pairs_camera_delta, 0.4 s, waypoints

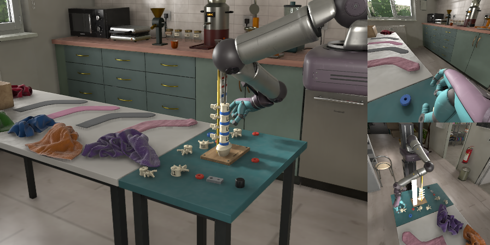R 173 -6 1609, -59 77 25, -17 -42 89, 27, tips 16 18 107, 16 76 108, 7 43 74, -10 40 66, -21 39 60. Base. Camera 561, -1 -95 -32

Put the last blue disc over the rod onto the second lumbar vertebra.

position x=-54 y=+9 z=-12 rotation rx=-2.1 ry=-23.3 rz=-16.8 grip=-1 thumb thumb_x=+0 thumb_y=+0 thumb_z=+0 index index_x=+0 index_y=+0 index_z=+0 middle middle_x=+0 middle_y=+0 middle_z=-1 ring ring_x=+0 ring_y=+0 ring_z=+0 little little_x=+1 little_y=+1 little_z=-1
